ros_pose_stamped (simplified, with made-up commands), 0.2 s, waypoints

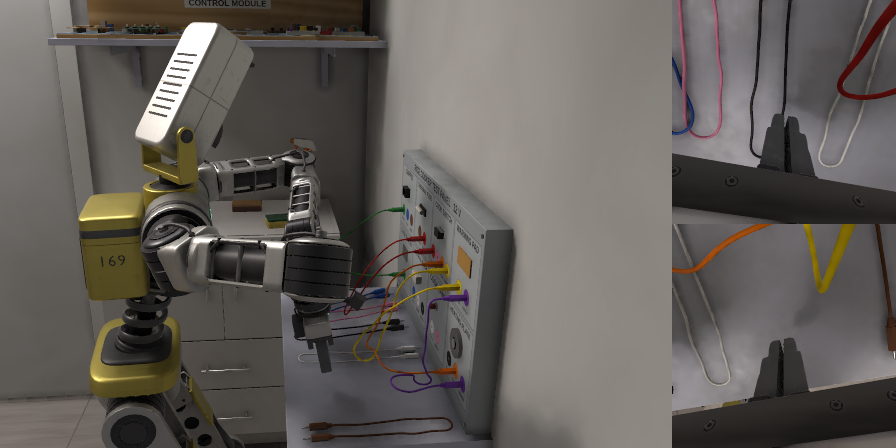R 310 -182 51, 18 -1 -98, -12 -99 -2, 3. L 343 1 51, 21 -5 -98, -13 -99 2, 3. Base. Camera 91 -1164 685, 22 92 -32, 97 -23 1
right_pose: {position: {x: 0.3099, y: -0.1820, z: 0.0513}, orientation: {x: -0.994, y: 0.063, z: -0.089, w: 0.003}}
right_gripper: {position: 0.0026}
left_pose: {position: {x: 0.3431, y: 0.0010, z: 0.0511}, orientation: {x: 0.992, y: -0.061, z: 0.108, w: 0.016}}
left_gripper: {position: 0.0026}
base: {forward: 0.0000, left: 0.0000, turn_left: 0.000}

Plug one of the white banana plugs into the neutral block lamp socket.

right_pose: {position: {x: 0.3096, y: -0.1890, z: 0.0365}, orientation: {x: -0.995, y: 0.063, z: -0.082, w: -0.003}}
right_gripper: {position: 0.0063}
left_pose: {position: {x: 0.3796, y: -0.0207, z: 0.0397}, orientation: {x: 0.986, y: -0.062, z: 0.153, w: 0.012}}
left_gripper: {position: 0.0063}
base: {forward: 0.0002, left: 0.0000, turn_left: 0.000}
